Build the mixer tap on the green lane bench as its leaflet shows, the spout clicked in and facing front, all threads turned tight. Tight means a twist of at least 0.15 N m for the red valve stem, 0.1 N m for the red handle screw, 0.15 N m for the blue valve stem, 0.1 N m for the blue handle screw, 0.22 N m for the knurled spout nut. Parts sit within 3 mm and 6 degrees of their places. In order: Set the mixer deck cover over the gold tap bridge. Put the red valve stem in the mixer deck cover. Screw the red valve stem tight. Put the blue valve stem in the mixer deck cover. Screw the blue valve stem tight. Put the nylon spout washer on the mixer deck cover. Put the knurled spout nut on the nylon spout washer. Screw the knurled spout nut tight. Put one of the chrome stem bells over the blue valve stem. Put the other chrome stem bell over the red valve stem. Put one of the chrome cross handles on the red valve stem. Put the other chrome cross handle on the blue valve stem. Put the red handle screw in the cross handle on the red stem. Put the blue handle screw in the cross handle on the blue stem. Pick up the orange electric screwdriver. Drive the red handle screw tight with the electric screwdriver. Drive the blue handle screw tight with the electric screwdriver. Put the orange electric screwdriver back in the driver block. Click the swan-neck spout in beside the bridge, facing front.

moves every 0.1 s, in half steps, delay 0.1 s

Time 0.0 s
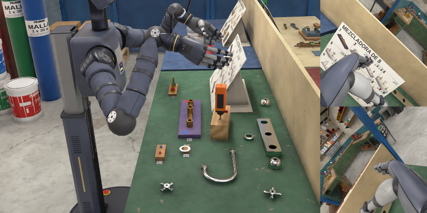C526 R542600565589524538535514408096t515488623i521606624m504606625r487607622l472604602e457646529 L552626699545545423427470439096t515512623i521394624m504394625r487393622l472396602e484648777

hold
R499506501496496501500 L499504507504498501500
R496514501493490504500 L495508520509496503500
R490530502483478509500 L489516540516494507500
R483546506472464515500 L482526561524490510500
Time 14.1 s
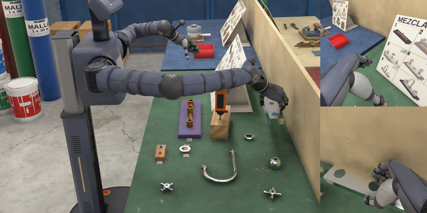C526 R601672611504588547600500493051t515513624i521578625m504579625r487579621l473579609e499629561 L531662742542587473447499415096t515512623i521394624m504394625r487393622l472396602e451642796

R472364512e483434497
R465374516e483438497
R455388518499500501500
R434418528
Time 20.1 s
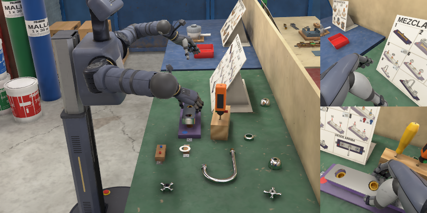C526 R520693647504590544600500490051t515513624i521579626m504579625r488579621l473579609e492625551 L531662742542587473447500415096t515512623i521394624m504394625r487393622l472396602e451642796

R497498497
R500498497
hold
R500498500
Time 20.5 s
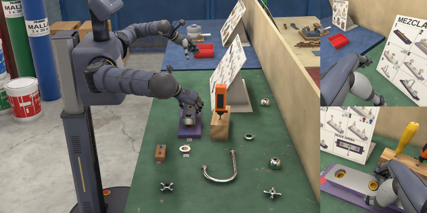C526 R520693647504590544600500490051t515513624i521579626m504579625r488579621l473579609e492626551 L531662742542587473448500415096t515512623i521394624m504394625r487393622l472396602e451642796

R501498501t501525496i500485498r499497500l500498500
hold
hold
R499498501
R497500500
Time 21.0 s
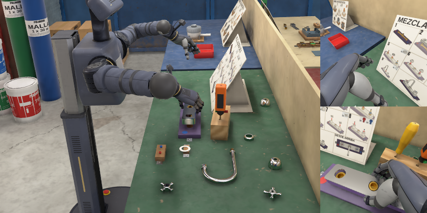C526 R520693647504590544600500490051t515513625i521578626m504579625r487579622l473578609e492626551 L531662742543586473448500415096t515512623i521394624m504394625r487393622l472396602e451642796

R497504500
R499506499
hold
R499502501
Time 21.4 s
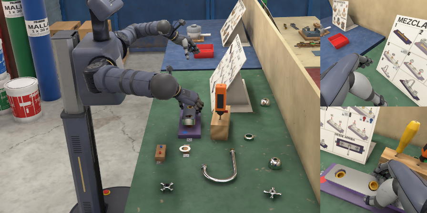C526 R520694647504590544600500490051t515513625i521579626m504579625r487579622l473578609e492626551 L531662742542587473447500415096t515512623i521394624m504394625r487393622l472396602e451642796

R499500501t501524496i500486498
hold
R499498499
hold
R499504499
R499512499e503504506
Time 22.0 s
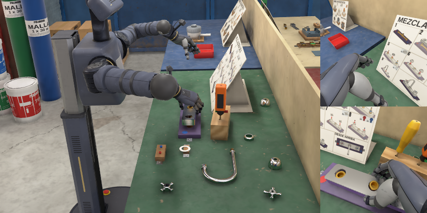C526 R520694647504590544600500490051t515513625i521579626m504579625r487579622l473578609e492627551 L531662742543586473447500415096t515512623i521394624m504394625r487393622l472396602e451642796

R499516499
R499514501
hold
hold
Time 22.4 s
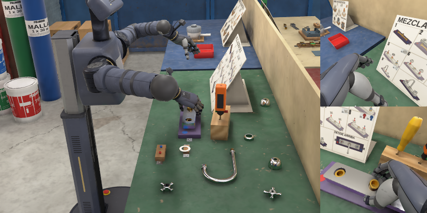C526 R520696647505589545600500491051t515513625i521579626m505579625r487579622l473578609e493628552 L530662742543586473447500415096t515512623i521394624m504394625r487393622l472396602e451641796

hold
R499502501t501525495i499485497l500498500
R500498500
hold
Rt501526495r501497500
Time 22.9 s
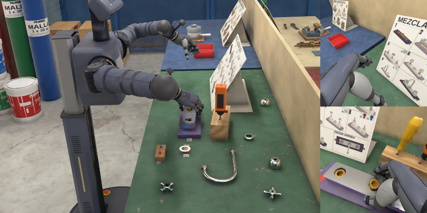C526 R520696647504590544600500491051t515513624i521578625m504579625r487579622l473578609e493628552 L531662742542587473448500415096t515512623i521394624m504394625r487393622l472396602e451642796

R501500501
hold
R499500501
hold
R497500500
hold
R497500500
R496500499
hold
R497500497
hold
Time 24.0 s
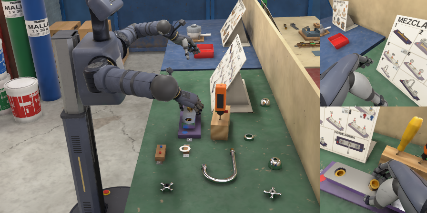C526 R520696647504590544600500491051t516514624i521579625m504579625r488579622l472578609e493628552 L531662742542587473448500415096t515512623i521394624m504394625r487393622l472396602e451642796

R499500496t499526495r500496499l501498500
R500500497
R501500499
hold
R501500501
hold
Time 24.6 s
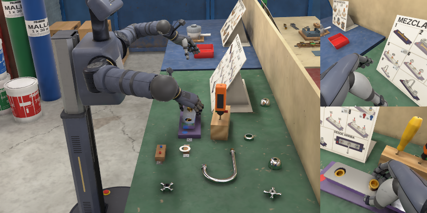C526 R520696647504590544600500491051t515513624i520579625m504579625r488578622l473578609e492628551 L530662742543586473447500415096t515512623i521394624m504394625r487393622l472396602e451642796

R499500501
R499502501
R499504501
R499506501
R499508501
hold
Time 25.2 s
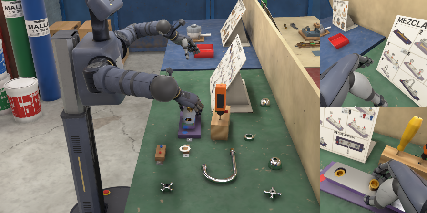C526 R520696647505589544600500490051t515513624i520579625m504579625r488578621l473578609e493628552 L530662742543586473447500415096t515512623i521394624m504394625r487393622l472396602e451641796

hold
R499502501
R500498500
hold
R503500500
R503500503
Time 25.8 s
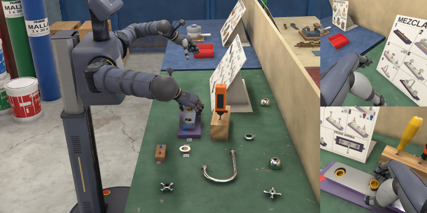C526 R520696647504590544600500490051t515513624i520578625m504579625r488578621l473578609e493628552 L531662742542587473448500415096t515512623i521394624m504394625r487393622l472396602e451642796

hold
R497500503t499525495i500486498r500497500
hold
R494500503
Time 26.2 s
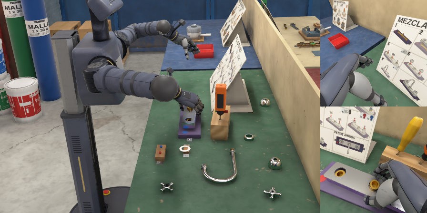C526 R520696647504590544600500490051t515513624i520579625m504579625r488579622l473578609e493628552 L530662742543586473448500415096t515512623i521394624m504394625r487393622l472396602e451642796

R493500502e501496501
R494500500e500496500
R494500497e497500497
Re499496499
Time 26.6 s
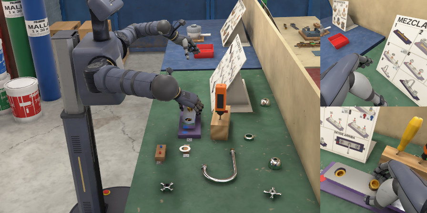C526 R520696647504590544600500490051t515514624i520579625m504579625r487579622l473578609e493628552 L531662742542587473448500415096t515512623i521394624m504394625r487393622l472396602e451642796

R496500496
R497500494
R500500494
R501500499
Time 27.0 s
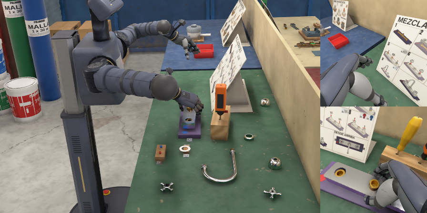C526 R520696647504589544600500490051t515514624i521579625m504579625r487579622l473578609e492627551 L531662742542586473448499415096t515512623i521394624m504394625r487393622l472396602e451642796

R503500500
R503500500
R504500501
R500500503
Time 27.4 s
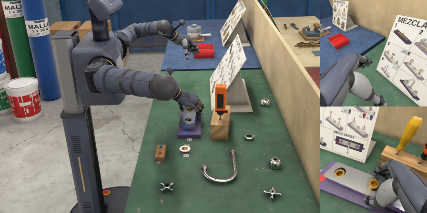C526 R520696647504590544600500490051t515513624i521579625m504579625r487579622l473578609e492627552 L530662742543586473447500415096t515512623i521394624m504394625r487393622l472396602e451642796

R497500503
R496502501
R497504500
R499506499
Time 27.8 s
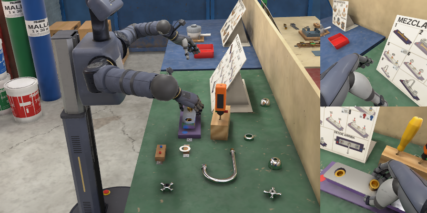C526 R520696647504590544600500490051t515513624i521579625m504579625r487579622l473578609e493628552 L531662742543586473447500415096t515512623i521394624m504394625r487393622l472396602e451642796

R499508499
hold
Ri500485498l499498500
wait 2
R499500499
R499494499
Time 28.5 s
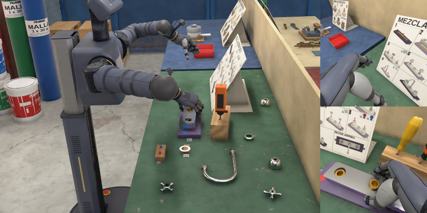C526 R520696647504589544600500491051t515513624i521579625m504579625r487579622l473578609e493628552 L530662742543586473448500415096t515512623i521394624m504394625r487393622l472396602e451642796

R500494500
R499494501500498500500
R499496501500496500500
hold
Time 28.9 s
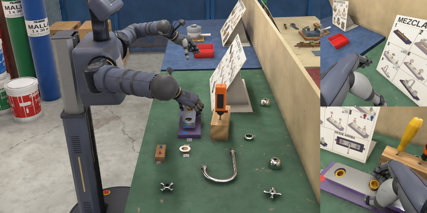C526 R520696647504590544600500491051t515513624i521579625m504579625r487579622l472578609e493627552 L531662742543587473448500415096t515512623i521394624m504394625r487393622l472396602e451642796

R499498499
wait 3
R500500500
R500502500
R499504499
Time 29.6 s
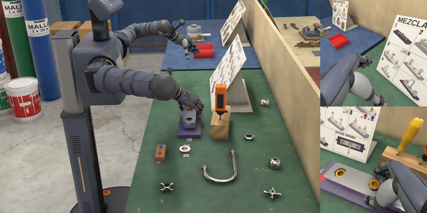C526 R520696647503590544600501492051t515513624i521579625m504579625r487579622l472578609e492627551 L531662742543586473447500415096t515512623i521394624m504394625r487393622l472396602e451642796

R499506499m499494500l500497500
R500506500
R499504501
hold
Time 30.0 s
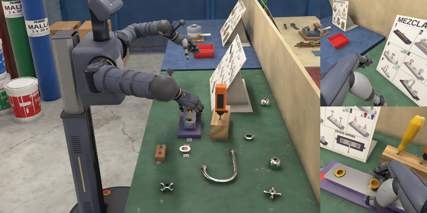C526 R520697647503590544600500492051t515513624i521578625m504579625r487579622l473577609e492628551 L531662742543586473447500415096t515512623i521394624m504394625r487393622l472396602e451642796

Rt500524496i500487498
Rt500523497
Rt500522497
Rm501495499
R497500500
R497498500t500523496r500497499
R499498501500498500500
hold
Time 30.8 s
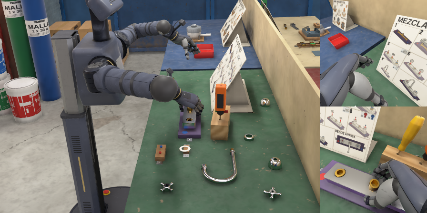C526 R520697647503590544600500492051t515513625i521578625m504579626r487579622l473577609e492628551 L531662742542587473448500415096t515512623i521394624m504394625r487393622l472396602e451642796

R500498500
hold
R500500500
R500502500
hold
R500504500
